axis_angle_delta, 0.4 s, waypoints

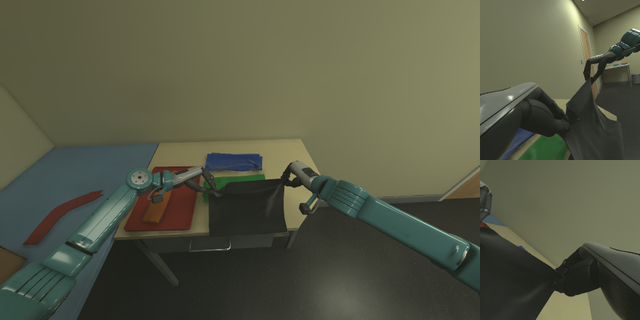R 537 -156 994, 40 28 -87, 86 21 46, 0, tips 16 41 125, 23 51 126, 4 48 126. L 515 94 972, -8 -67 -74, -71 56 -42, 0, tips 14 -39 125, 19 -51 126, 4 -49 126. Base. Head 0 41. Camera 129 0 1447, 75 0 -66, 0 -100 0

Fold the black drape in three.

right position: 1.8 0.2 -1.9; rotation: 0.53 -0.85 -0.05 1.0; gripper: 0.0; thumb: 0.2 2.2 -0.9; index: -0.3 -1.4 -0.6; middle: 0.1 -0.8 -0.4
left position: 1.9 0.2 -1.9; rotation: 0.67 -0.05 0.74 0.1; thumb: 0.3 -2.4 -1.0; index: 0.0 1.5 -0.6; middle: 0.1 0.8 -0.4
base: 0.0 0.0 0.0
